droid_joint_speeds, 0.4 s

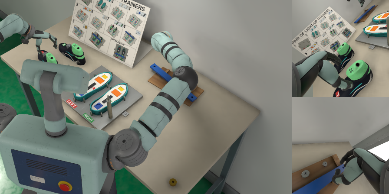R joints 115 55 -106 72 129 -122 171, 620 -325 84, -1 0 -100, -7 -100 0, 10, tips 14 23 89, 15 54 90, 6 37 61. L joints 89 82 -69 86 135 -67 0, 598 304 112, -8 -9 -99, -77 64 0, 63, tips 13 -1 104, 18 -77 106, 4 -77 106. Torso joints 163. Base. Camera -444 -414 1195, 62 15 -77, 24 -97 1

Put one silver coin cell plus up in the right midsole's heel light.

[-0.18, -0.12, -0.01, -0.39, -0.03, 0.08, -0.06, 0.79, -0.001, -0.010, 0.004, -0.003, 0.012, 0.005, -0.002, 0.000, 0.005, 0.00, 0.00, 0.00, 0.01, 0.00, 0.00, 0.00, 0.22, 0.000, 0.000, 0.000, 0.000, 0.000, 0.000, 0.000, 0.000, 0.000, 0.000, 0.000, 0.000, 0.000]
